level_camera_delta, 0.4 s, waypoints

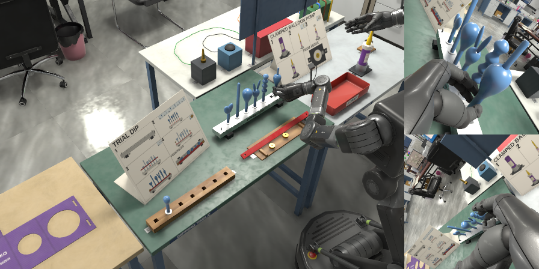R 605 880 1463, -88 19 -43, -34 38 86, 96, tips 15 -12 123, 21 106 124, 4 106 125, -13 107 122, -28 104 102. L 329 1252 1533, -57 45 69, 77 -1 64, 8, tips 15 -33 124, 24 -57 125, 6 -56 125, -10 -43 56, -22 -42 51. Base. Camera 1376, -2 71 70, 100 3 0

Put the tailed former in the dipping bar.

R500500500500500500500 L489504525500501499492t501484495i498507497m499507497r500501500l500500500 B500500500
